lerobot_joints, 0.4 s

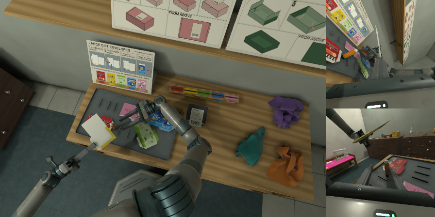R joints 11 34 -18 86 -68 77 -73, 503 -165 98, 1 97 -24, 96 -8 -28, 55. L joints 13 43 -55 112 -25 26 131, 430 4 194, 22 -97 11, -34 2 94, 0. Torso joints 821. Base. Camera 137 -239 1131, 31 -17 -93, -45 -89 1
{"right_j1.pos": 10.8, "right_j2.pos": 33.8, "right_j3.pos": -18.2, "right_j4.pos": 85.6, "right_j5.pos": -68.0, "right_j6.pos": 76.7, "right_j7.pos": -73.3, "right_grip.pos": 43, "left_j1.pos": 12.9, "left_j2.pos": 43.1, "left_j3.pos": -55.0, "left_j4.pos": 111.6, "left_j5.pos": -25.3, "left_j6.pos": 26.2, "left_j7.pos": 130.6, "left_grip.pos": 0, "t1.pos": 820.9, "forward.pos": 0.0, "left.pos": 0.0, "turn_left.pos": 0.0}

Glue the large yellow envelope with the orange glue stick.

{"right_j1.pos": 10.6, "right_j2.pos": 30.2, "right_j3.pos": -17.0, "right_j4.pos": 82.3, "right_j5.pos": -72.5, "right_j6.pos": 73.4, "right_j7.pos": -90.7, "right_grip.pos": 43, "left_j1.pos": 12.9, "left_j2.pos": 43.1, "left_j3.pos": -55.0, "left_j4.pos": 111.6, "left_j5.pos": -25.3, "left_j6.pos": 26.2, "left_j7.pos": 130.5, "left_grip.pos": 0, "t1.pos": 821.0, "forward.pos": -0.1, "left.pos": 0.0, "turn_left.pos": 0.0}
